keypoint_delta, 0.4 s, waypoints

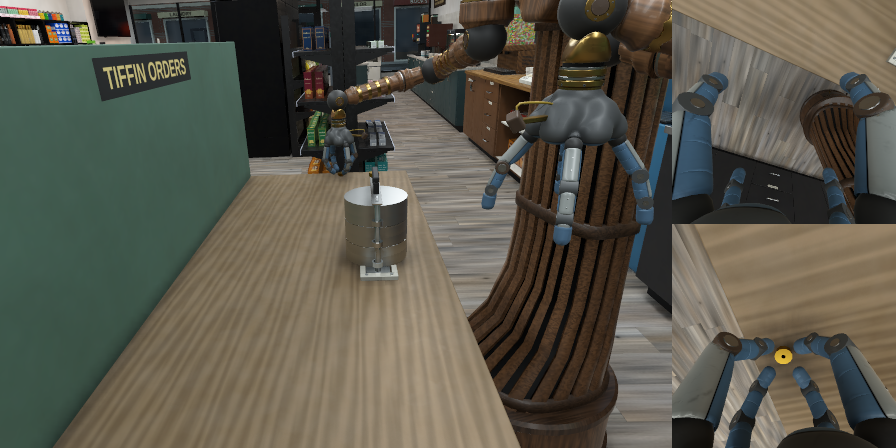R -4 506 1857, 0 100 0, -88 0 -47, 46, tips 0 -33 179, 32 0 178, 0 33 179, -32 0 179. L 343 259 667, 0 100 0, -91 0 41, 195, tips 0 110 179, 110 0 179, 0 -110 179, -110 0 179. Base. Camera 537, -2 38 93, 100 5 0

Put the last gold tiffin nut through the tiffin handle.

R501510500503501503495500499t500500500i500500500m500500500r500500500 L500500499502500504499500498 B500500500
